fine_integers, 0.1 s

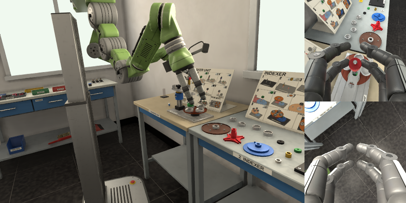R 316 -696 299, 29 -22 -93, -36 -93 10, 4, tips 18 -10 147, 18 10 147, -18 10 147, -18 -10 147. L 567 -69 264, 41 -72 -56, -87 -50 -1, 16, tips 19 16 147, 18 -16 146, -18 -18 147, -18 18 147. Base. Camera 63 -1243 455, 20 94 -26, 97 -23 -8
31564,-69616,29895,28906,-5217,4901,417,1842,-986,14671,1842,1031,14696,-1842,1031,14696,-1842,-989,14693,56710,-6852,26351,20979,-12214,11175,1551,1871,1565,14666,1842,-1585,14648,-1842,-1750,14689,-1842,1774,14692,0,0,0

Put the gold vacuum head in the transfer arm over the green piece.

31586,-69608,29894,28907,-5215,4906,404,1842,-1011,14646,1842,991,14642,-1842,991,14642,-1842,-977,14697,56692,-6906,25969,20997,-12159,11071,1590,1875,1586,14673,1842,-1632,14652,-1842,350,13789,-1842,-326,13792,-14,-18,-2
